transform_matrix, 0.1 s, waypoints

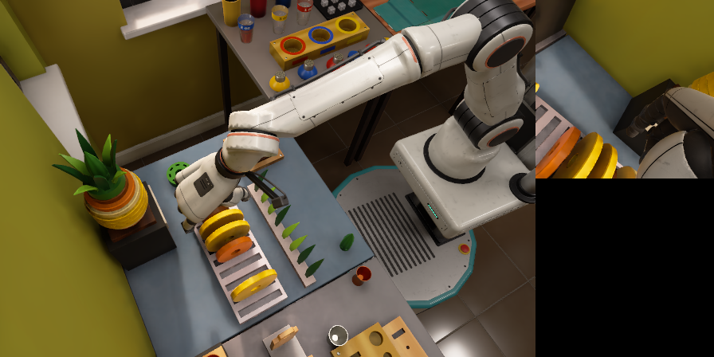R 729 -54 156, -17 -18 -97, 98 9 -19, 84, tips 21 -5 177, 22 138 178, 9 61 105, -14 57 94, -30 55 84. Base. Camera 793 313 982, -22 -43 -88, -92 39 4
matrix: -0.125 0.977 -0.172 0.729 0.979 0.093 -0.184 -0.054 -0.164 -0.191 -0.968 0.156; gripper: 0.084; thumb: 0.021 -0.005 0.177; index: 0.022 0.138 0.178; middle: 0.009 0.061 0.105; ring: -0.014 0.057 0.094; little: -0.030 0.055 0.084
base: 0.000 0.000 0.000

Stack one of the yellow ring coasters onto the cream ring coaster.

matrix: -0.135 0.975 -0.175 0.729 0.974 0.098 -0.202 -0.054 -0.180 -0.198 -0.964 0.153; middle: 0.009 0.062 0.104
